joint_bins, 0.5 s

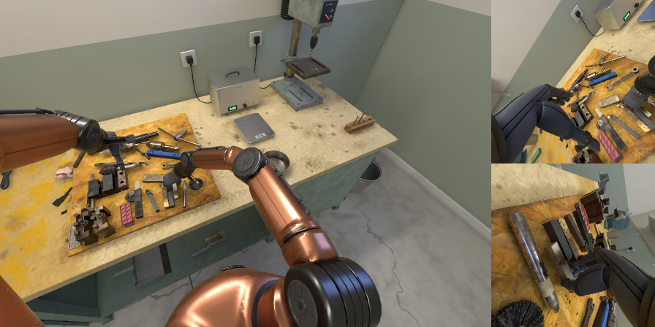R joints 11 91 36 52 -34 28 -82, 632 38 15, 31 -2 -95, 7 100 0, 11, tips 13 30 104, 18 53 106, 3 53 104, -10 50 102. L joints -21 32 -17 97 -38 21 34, 583 135 313, 0 0 -100, -100 0 0, 81, tips 13 10 103, 18 -89 104, 3 -89 105, -11 -90 102. Torso joints 253. Camera 49 -32 776, 57 -27 -77, -43 -90 0

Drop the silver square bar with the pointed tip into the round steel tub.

126 108 124 148 130 127 141 2 128 125 130 128 129 129 128 129 128 128 129 128 128 128 128 129 128 128 128 255 128 128 128 128 128 128 128 128 128 128 128 128 128
